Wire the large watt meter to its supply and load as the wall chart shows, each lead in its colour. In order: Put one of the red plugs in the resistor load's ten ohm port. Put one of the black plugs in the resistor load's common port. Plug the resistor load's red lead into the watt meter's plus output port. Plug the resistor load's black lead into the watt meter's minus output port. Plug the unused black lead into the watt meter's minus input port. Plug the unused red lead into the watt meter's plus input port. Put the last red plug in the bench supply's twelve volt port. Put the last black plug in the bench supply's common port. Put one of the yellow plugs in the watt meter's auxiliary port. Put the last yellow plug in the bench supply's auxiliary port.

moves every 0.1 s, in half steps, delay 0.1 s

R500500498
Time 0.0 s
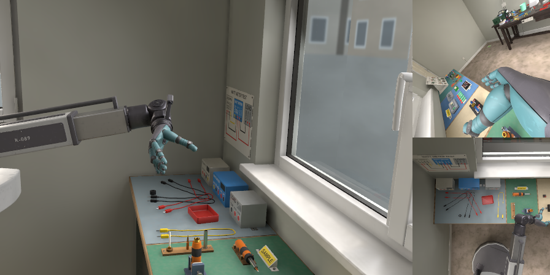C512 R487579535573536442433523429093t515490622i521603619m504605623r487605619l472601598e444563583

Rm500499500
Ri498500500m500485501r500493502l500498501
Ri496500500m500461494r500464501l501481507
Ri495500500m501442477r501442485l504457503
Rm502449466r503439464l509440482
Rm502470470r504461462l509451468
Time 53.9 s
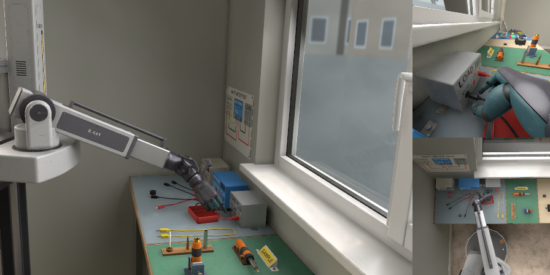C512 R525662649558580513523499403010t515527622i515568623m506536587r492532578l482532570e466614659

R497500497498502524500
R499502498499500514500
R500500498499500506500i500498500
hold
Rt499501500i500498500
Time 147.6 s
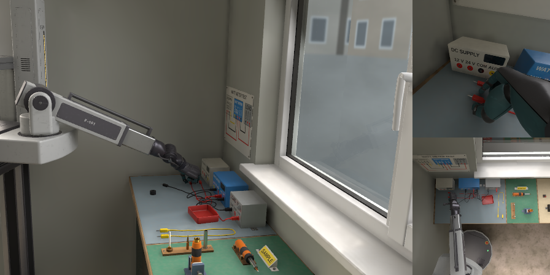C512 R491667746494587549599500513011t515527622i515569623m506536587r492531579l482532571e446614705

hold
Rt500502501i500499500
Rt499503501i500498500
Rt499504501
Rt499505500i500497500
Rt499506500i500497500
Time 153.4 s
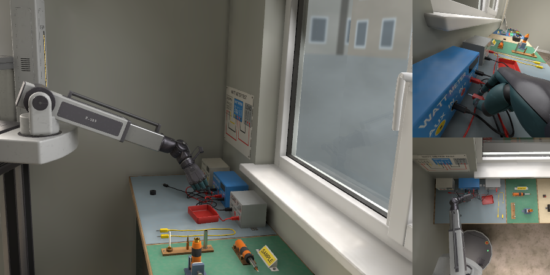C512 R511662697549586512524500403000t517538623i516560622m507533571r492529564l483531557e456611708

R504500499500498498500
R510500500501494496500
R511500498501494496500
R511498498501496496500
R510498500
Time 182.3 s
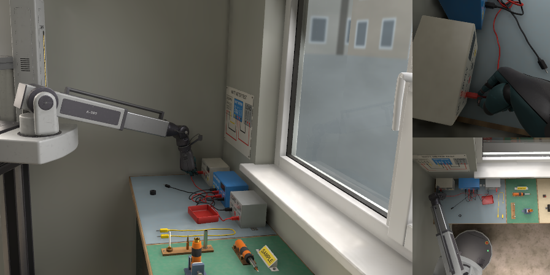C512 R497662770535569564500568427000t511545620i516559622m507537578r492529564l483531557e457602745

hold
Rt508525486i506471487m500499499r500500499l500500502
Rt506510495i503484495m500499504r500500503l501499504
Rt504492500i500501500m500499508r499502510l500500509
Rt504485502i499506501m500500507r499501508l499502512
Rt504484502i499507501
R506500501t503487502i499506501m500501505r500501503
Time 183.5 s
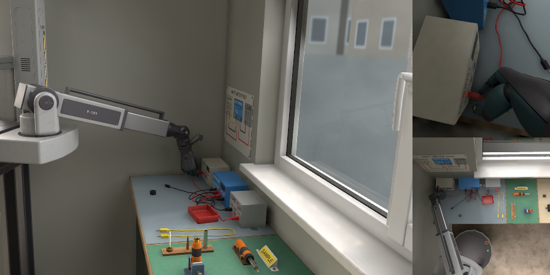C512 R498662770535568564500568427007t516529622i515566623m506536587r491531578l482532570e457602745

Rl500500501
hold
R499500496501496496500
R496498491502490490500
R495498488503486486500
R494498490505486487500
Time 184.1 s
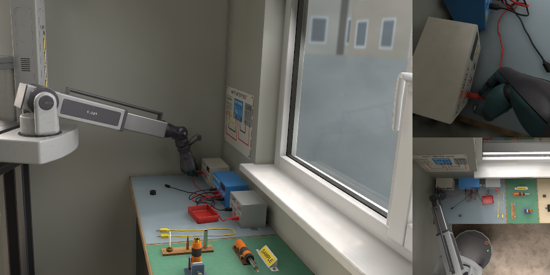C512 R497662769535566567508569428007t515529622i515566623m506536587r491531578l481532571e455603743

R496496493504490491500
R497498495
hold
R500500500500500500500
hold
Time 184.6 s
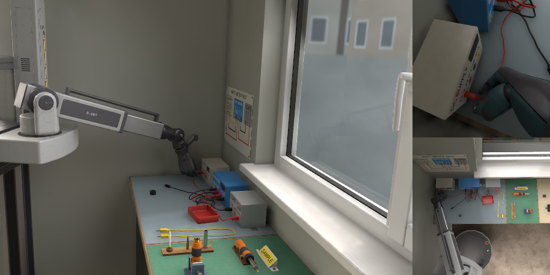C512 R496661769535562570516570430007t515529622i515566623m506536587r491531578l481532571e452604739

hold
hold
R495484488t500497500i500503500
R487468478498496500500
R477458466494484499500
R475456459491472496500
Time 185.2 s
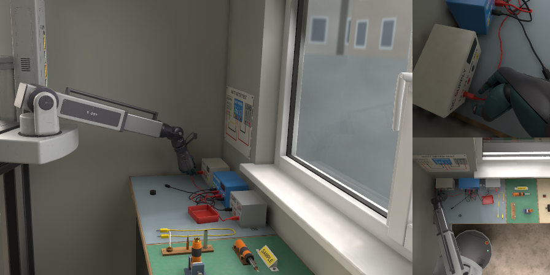C512 R494658766534563570517569430010t515527622i515568623m506536587r491531578l481532571e450601737

R478468456487458495500
R484480455483446492500
R488488456482440490500
R489492458482440488500
R491494461485440484500
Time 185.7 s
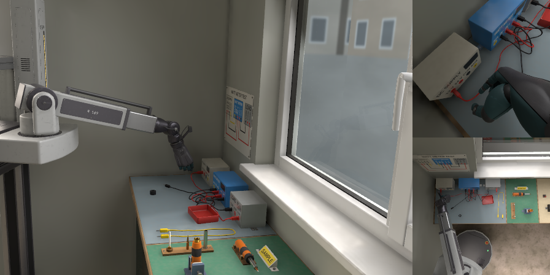C512 R488651755509571570550558435011t515526622i515568623m507536587r491531578l481532571e446594724

R491496461488440483500
R488496462490440483500
R486496462492440482500
R486496462492440480500
R486496462494440480500
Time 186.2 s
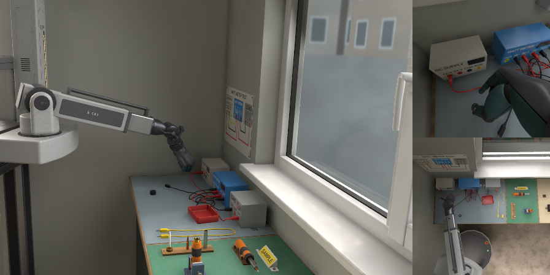C512 R483649744484579559587540470011t515526622i515568623m507536587r491531578l481532571e444593709

R488496462498442481500
R488496464501444480500
R488496464503442480500
R486496464505442481500
R486498464506444483500
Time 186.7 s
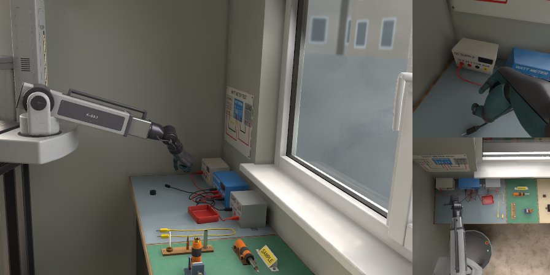C512 R479649734471585545595521521011t515526622i515568623m507536587r491531578l481532571e445594695

R487500466508446483500
R488506471510452486500
R488512474509458490500
R488522481508466492500
R489530487506474493500
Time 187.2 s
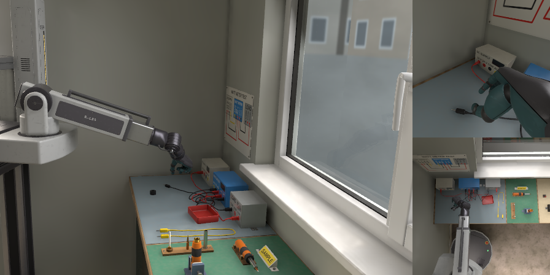C512 R475650726465587536577504564011t515526622i515568623m507536587r491531578l481532571e450598682

R491530494503484497500
R494524499
R496514499
hold
hold
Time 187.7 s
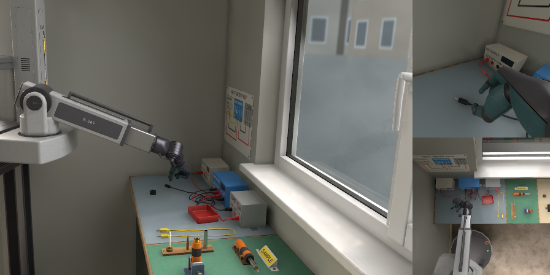C512 R472656724464587534568500573011t515526622i515568623m507536587r491531578l481532571e452605680

hold
hold
R492508508
R481518518t500505499i500498500m500500499r500500499l501500499
R474524525t499500500i500502500m499500500r499500500l501500500
R472526524502498500500i500501500r499500500
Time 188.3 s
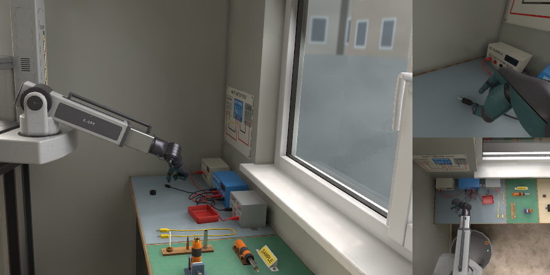C512 R470659727464587534568500573009t515528622i515568623m506536587r491531578l482532570e450607682

R479530518t500498500i500501500r500500501
R489530510r501500500
R495526503m501500500
R500518500r500500499
R500508500
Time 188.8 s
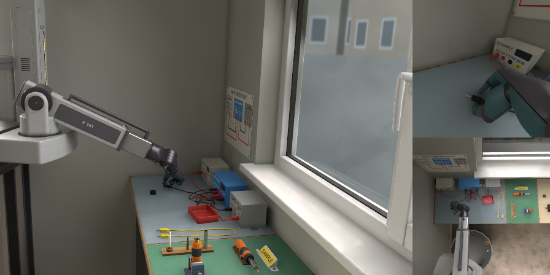C512 R465667731463586534568500574011t515526622i515569623m506536587r492531579l482532570e446614686

hold
Rt499503500
Rt500504500i500498500
hold
Rt500504500i500498500
Rt500505500i500498500
Ri500497500
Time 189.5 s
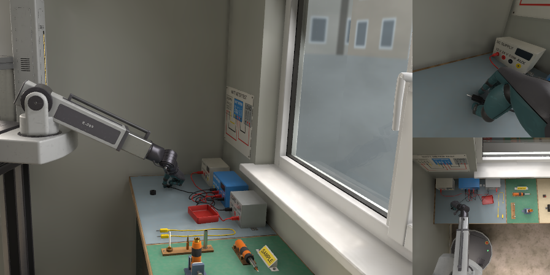C512 R465667731463587534568500574009t516528622i515567623m507536587r491531578l482532570e446614686

Rt499505500i500497500
Rt499505500i500496500
Rt499505499i501495499
Rt499506499i501495499
hold
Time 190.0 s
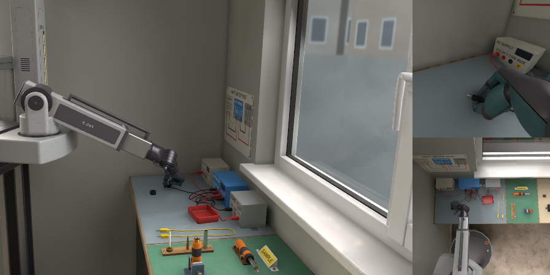C512 R465667731463587534568500574002t516532622i516560622m507536587r491531578l482532570e446614686

Ri499503501
Rt499506500i499504501
hold
Rt499507500i501498500
Rt499508499i501496499
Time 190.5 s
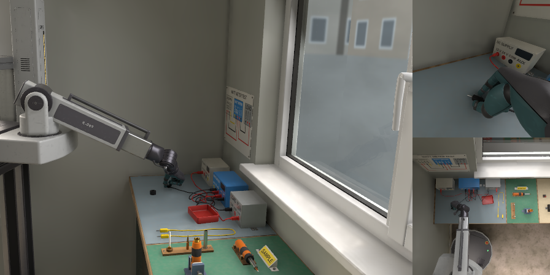C512 R465667731463586534568500574002t516533623i516563622m507536587r491531578l482532570e446614686

Rt499509498i501495499
Rt498509498
Rt498504497i499503500
Rt499509496i500498500m500499497r500499497l501500499
Rt500513494i501492498m500498496r500499496l501499496
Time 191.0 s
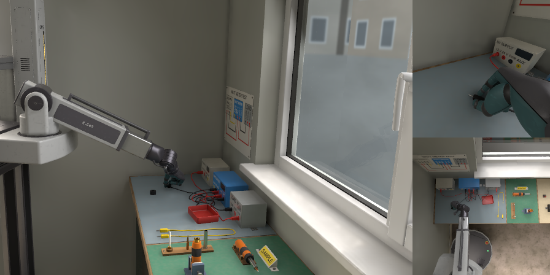C512 R465667731463586534568500574000t517536623i516561622m507536587r491531578l482532570e446614686

Rt500511496i502490498m500498496r500499496l502499496
R502502499t499511496i501489497m500498496r500499496l502499496
Ri501489497m500498496r500499496l502500496
Rt499512496m500498496r500499496l501499496
Rm500499496r500499496l501499496
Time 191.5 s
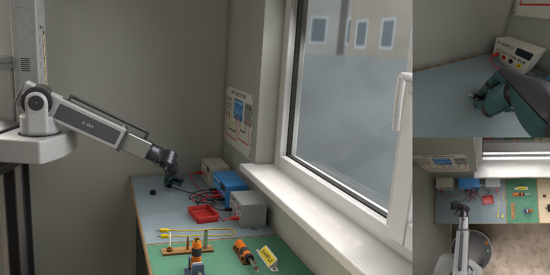C512 R465667731463586534568500574000t517538622i516560622m507533581r492530573l484531564e446614686

Rm500499496r500499496l500499496
Ri502489497m500499496r500499496
Rm500499496r500499496l500501498
R500494498500506502500t500516494i503484495m500499496r500499496
R500478498498512501500t500517493i503483495m500500496r500500496l501501499
R502466499497522503500t501514495i502486496l500501499
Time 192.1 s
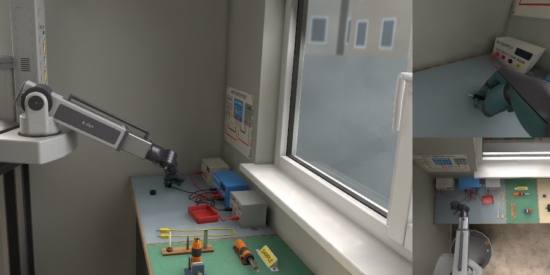C512 R465666731463586535570501572000t516538622i517560622m507532574r492528567l483530558e444612686

R502464499497536505500t500509497i500491498m500500497r500500497
R504468499494546507500t501509497i500493498m500501498r500500497
R506470501494552509500t502512496i501492498r500501498
R511474507495556511500t503514495i502490497r500501498
R514482510498554510500t503516494i502488497
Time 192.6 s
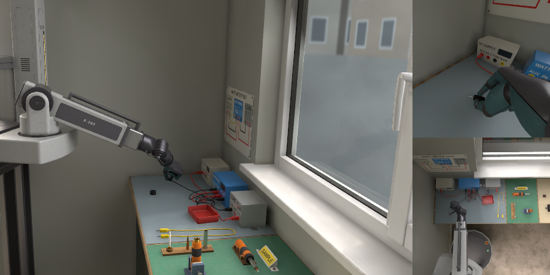C512 R466658732472586542590508544000t515537623i517559622m507533570r492528564l483531557e435604689

R518490510498550508500t503517493i502486495
R520492513498548508500t503517493i502483495
R520494513500546508500
R520496513501544506500t504517493
R520498513501544506500i502485495
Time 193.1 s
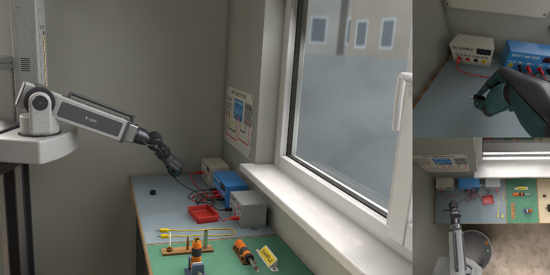C512 R472654736488585551598518494000t515538623i517559622m507533570r492529564l483531557e429599700

R519498515503544507500
R521498515503546507500
R523498516503548507500
R524498518504552507500
R526500521506558508500
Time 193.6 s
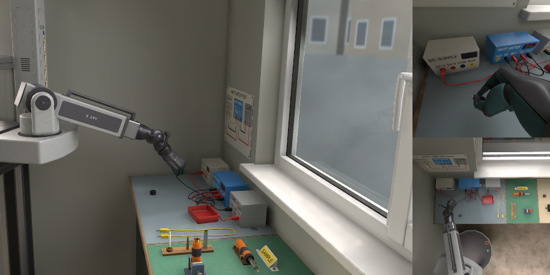C512 R477654740503584554588524458000t515537623i516559622m507533570r492529564l483531557e429598710

R526500521507560506500
R526500521507560506500
R527500523507558504500
R530504521507554504500
R532512520507544504500t505515494i502488496
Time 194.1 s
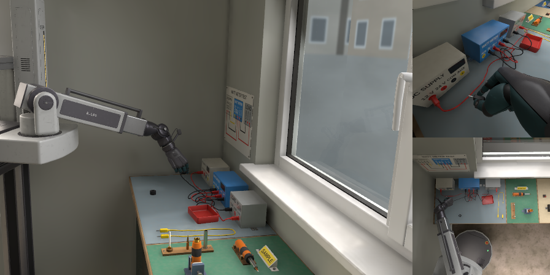C512 R485654746528582551552532420000t515538623i516559622m507533570r492529564l483531557e435598727

R539522519506534501500t504510496i501493498m500500499l501500500
R539526516504524501500t503508497i500495499l501500501
R537526511502512500500m500500501
R532520505
R524512504
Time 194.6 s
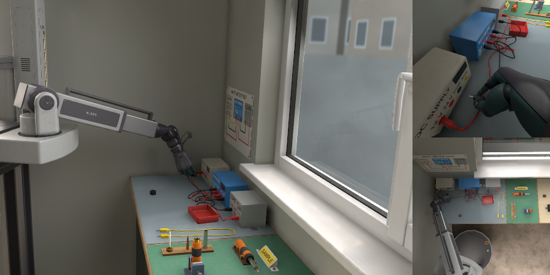C512 R496660751541580544526536410000t515537622i516560622m507533570r492529564l483531557e447604739

R516504502
hold
R502500499
R500500498500502500500
hold
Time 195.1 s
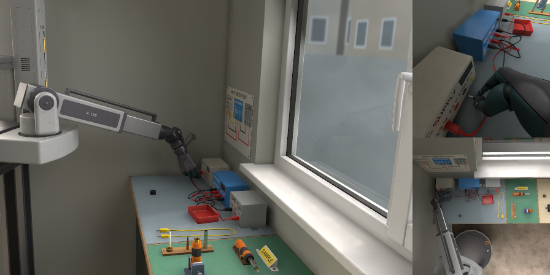C512 R499661752541580544526536410000t515537622i516560622m507533571r492529564l483531557e449605740

hold
R504500499500508498500
R506502499501514496500
R508502500501516496500
R508502500501516496500
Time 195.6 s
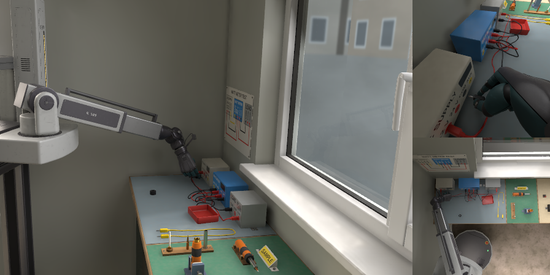C512 R499661752544579542521536409000t515537622i516560622m507533571r492529564l483531557e449605742

R506500499500512498500
hold
hold
R500500498
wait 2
R502500499
R504500499
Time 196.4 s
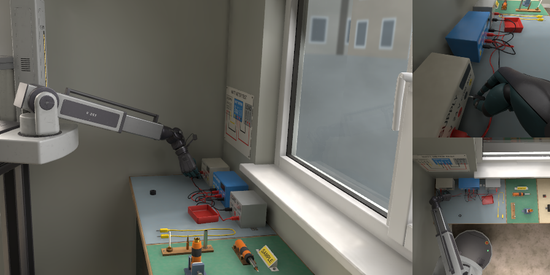C512 R500662752549579538514535408000t515537622i516560622m507533571r492529564l483531557e450606744

R504502499
R504502499
R506500499
R508498500
R508498500
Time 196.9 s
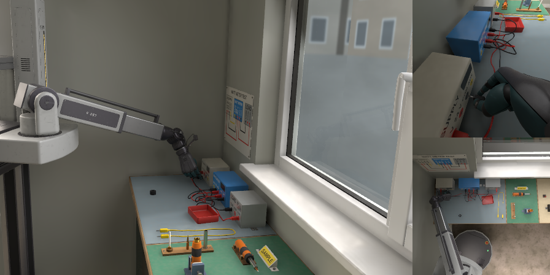C512 R502662752549579538514535408000t515537622i516560622m507533571r492529564l483531557e451607744

R506500499
R504500499
hold
hold
hold
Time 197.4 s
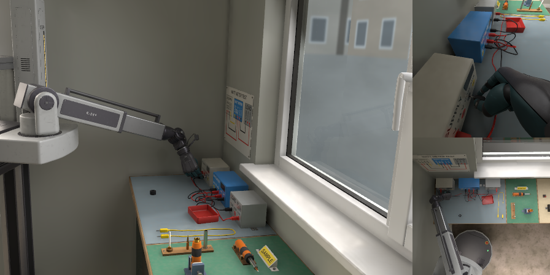C512 R503662752549579538514535408000t515537622i516560622m507533571r492529564l483531557e452606744

hold
R506500501
R508500502502502500500
R510500502501504502500t504509497i501493498r499500499
R510500502500506502500t505510497i502490498
R508500502t505511496i502487496m500500499
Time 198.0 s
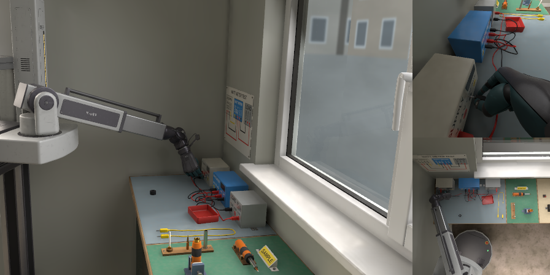C512 R504662753549579537512536407000t515538622i516561622m507533571r492529564l483531557e453606745

Rt505512496i502485496
R506500501t505514495i502483495
Rt506515494i503482494
Rt506518492i503480493
Rt508532481i507465483m500500502r500501500l501500502
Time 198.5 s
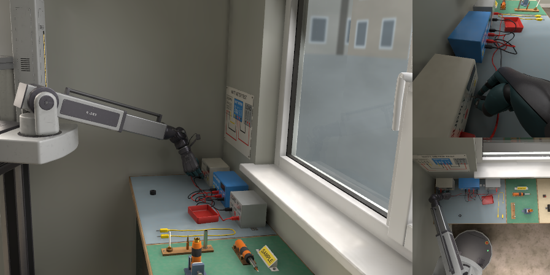C512 R504662753549579536511536407000t515539622i516560622m507533570r492529564l483531557e454606746

R505500503500502500500t511545466i512452468
R507500504500504502500i512452467m500499500r500500499l501500501
R507500504501506502500t511544467i512451466m500500499
R509500504501512504500t511542469i513449465
R511500507499520506500t511540470i513448464m500500499
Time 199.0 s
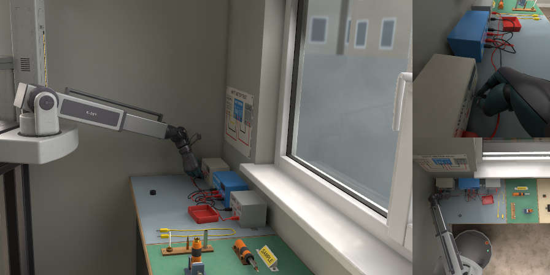C512 R504662754549580534507536407000t514543620i516562622m507533571r492529565l483531557e455606747

R513500507498526510500
R515500508498528510500t513539472
R515500506498522508500
R515500506499516506500t515537473i514446463
R516502504501510504500
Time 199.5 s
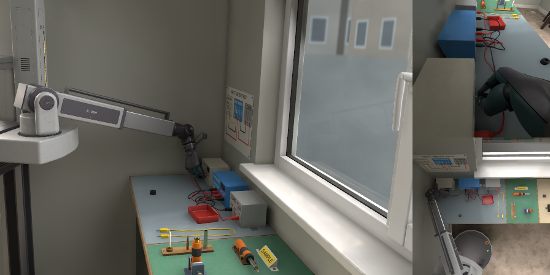C512 R506661755549584522485533407000t511546619i516564622m507533570r492529565l483531557e463604755

R516502504
R515502506
R513502507
R515502508t517533476
hold
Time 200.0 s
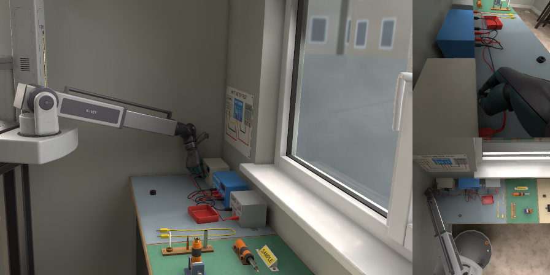C512 R507661756548585520481533408000t511548618i515567623m507533571r492529565l483531557e466604757

R516502504t513537470i513444467
R516504500
R515504499
R510504502
R506502501500498498500t515534472i513443466
